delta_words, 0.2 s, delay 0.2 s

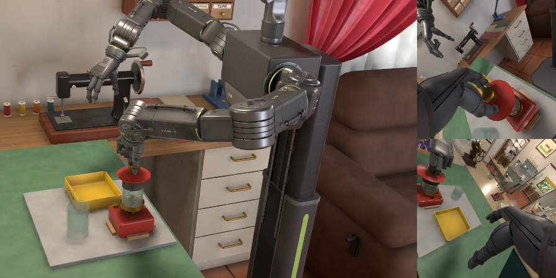R -242 648 1610, 0 100 0, -59 0 -80, 81, tips 13 -11 103, 20 89 104, 5 90 105, -8 34 56, -18 33 50. L -119 729 1345, 0 100 -1, 22 -1 -98, 37, tips 13 -14 105, 20 -64 106, 5 -64 105, -9 -34 56, -18 -33 50. Base. Camera 1793, 5 42 90, 99 -11 0

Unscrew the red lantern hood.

R left 1 down 1 away 1 tipaway 0t500500500i500500500r500500499l500500500 L down 1 away 4 tipaway 1 cw 51t500500500l500500500 B500500500
